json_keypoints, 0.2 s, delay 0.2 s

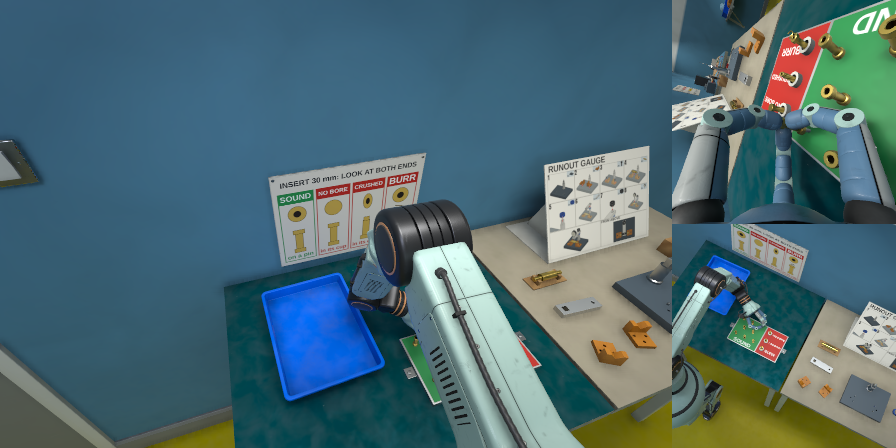R 406 -241 45, -37 -84 -39, 15 36 -92, 5, tips 0 -11 132, 10 5 132, -9 5 132. Base. Camera 54 183 732, 74 -24 -63, -31 -95 0
{"arm": {"points": [450.8, -140.5, 91.5, 403.9, -246.0, 56.2, 407.7, -236.8, 32.9], "thumb": [0.0, -10.9, 131.8], "index": [10.0, 4.7, 131.8], "middle": [-9.0, 4.6, 131.7]}, "base": [0.0, 0.0, 0.000]}

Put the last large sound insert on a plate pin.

{"arm": {"points": [450.0, -145.0, 104.5, 406.3, -240.6, 45.8, 410.7, -230.3, 29.2], "thumb": [0.0, -5.5, 128.1], "index": [2.7, 0.7, 125.7], "middle": [-2.6, 1.3, 126.1]}}
